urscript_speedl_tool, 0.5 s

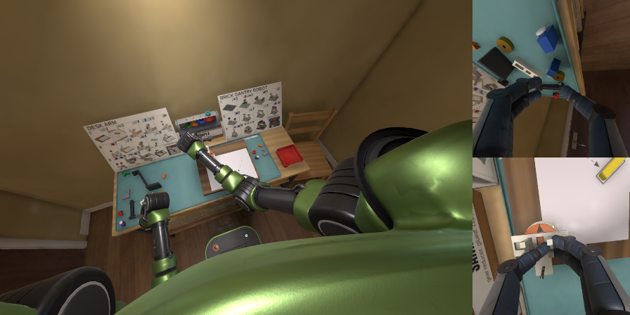R -174 777 474, 25 97 5, 28 -2 -96, 2, tips 0 -11 145, 12 9 146, -12 9 146. L -437 807 146, -54 79 27, -15 23 -96, 30, tips 0 24 146, 12 -23 146, -12 -23 146. Base. Camera 891, 0 87 50, 100 0 0

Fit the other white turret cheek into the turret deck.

speedl(in_tool([0.011, 0.000, -0.067, -0.01, -0.01, 0.03]), a=5) # right
rq_move(229) # right
set_thumb([0.000, -0.016, 0.003]) # right
set_index([0.000, 0.016, 0.003]) # right
set_middle([0.000, 0.016, 0.002]) # right
speedl(in_tool([0.004, 0.000, 0.025, 0.00, 0.00, 0.00]), a=5) # left
rq_move(196) # left
set_thumb([0.000, 0.000, 0.000]) # left
set_index([0.000, 0.000, 0.000]) # left
set_middle([0.000, 0.000, 0.000]) # left
set_base([0.000, 0.000, 0.000])
